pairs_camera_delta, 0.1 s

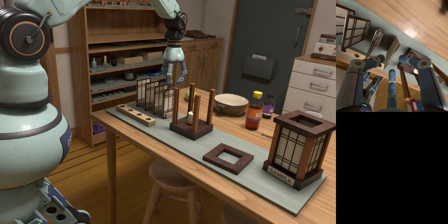R 18 -136 1180, -5 92 38, 70 30 -64, 38, tips 0 -27 147, 23 14 147, -24 14 147. Base. Camera 510, 6 -92 -38

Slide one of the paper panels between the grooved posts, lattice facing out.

position x=+0 y=+0 z=+0 rotation rx=+0.0 ry=+0.0 rz=+0.1 thumb thumb_x=+0 thumb_y=+0 thumb_z=+0 index index_x=+1 index_y=+0 index_z=+0 middle middle_x=-1 middle_y=+0 middle_z=+0 | base forward=+0 left=+0 turn_left=+0.0
